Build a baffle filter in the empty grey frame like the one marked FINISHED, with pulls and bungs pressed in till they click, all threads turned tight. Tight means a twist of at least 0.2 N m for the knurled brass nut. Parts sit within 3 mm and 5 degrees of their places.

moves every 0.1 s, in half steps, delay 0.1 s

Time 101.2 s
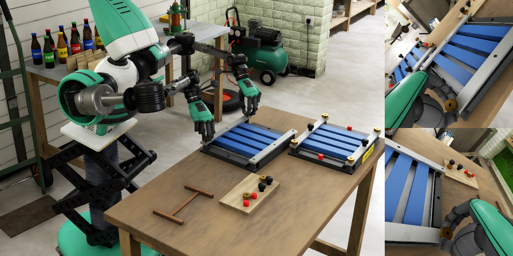C527 R507720655500600498537498407017t517532624i524562625m506564624r490543556l478542551e462655606 L552720710501600497457503590017t516469624i524438625m506436625r490458559l479459554e488674798

R497500499499584498500t499505499i499498500m500498500e522532534 L502496499500606496500t498491497i499505498m500505498l500500498e563504449
R497500499500564500500t500499500i499501500m500501500 L501496497499606498500t499493498i499505499m500505498
R497500499500536500500t500499500i499502500m500501500 L501496497499590498500t500497499i500502499m500502499r500500501l500500501
R497500499500512500500t500499500i500502500m500502500 L501496497499568498500t500499500i500499500m500499500
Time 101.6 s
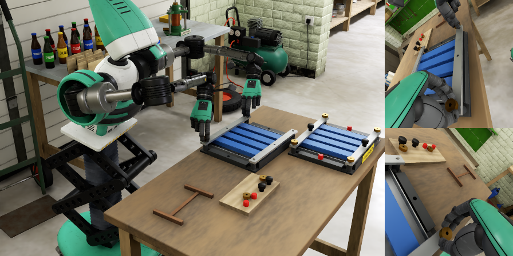C527 R507720655499600498477498403019t516530624i524563625m506565625r490543556l478542551e466657615 L552720711501600497531502595018t516469624i524437625m506436625r490458557l478459551e500675788

R498500501t500499500i500503500m500503500 L499496498500538500500t499500500i500498500m500498500
Rt500497500i500503500m500503500 Lt499501500i500498500m500498500
Rm500501500 Lt499502500i500498500m500497500
Ri500502500r500499502l500499501 Lt499503499i500497500m500496500
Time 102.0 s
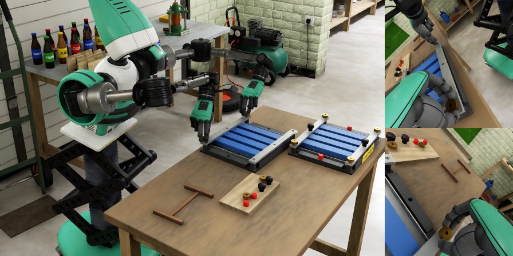C527 R507720655499600498472498404024t516528624i524566625m506568625r490543556l478542551e466657615 L552720710501600496559503581022t517471625i524435625m506434625r490458558l478459553e505676781

Rt499498500i500502500r501497503l501497503 Lt499503499i500497500
Rm500501500r500499505l500499504
R499500498r500499503l500499503 Lt499501500r500500502l500500502
Rr500501505l501499505 L500498500500502500500l500500503
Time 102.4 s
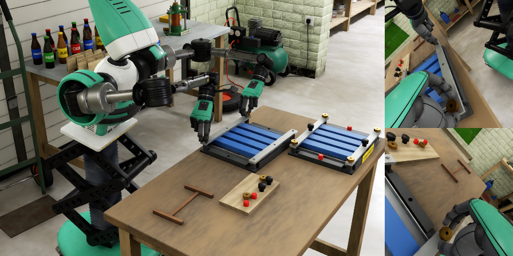C527 R507720655499600498472498404028t516525624i524569625m506568625r490541559l478540554e466657615 L552720710501600496559502580029t516475624i524432625m506431625r490458558l478459553e505676781

Rl501499504 Lt499501501i500499500r500503504l501502505e500492500
Rl501500504e499492503 Lr500502504l501502503
Rt500499500r500500502 L498500501r500501505l501501503
Rl500500501
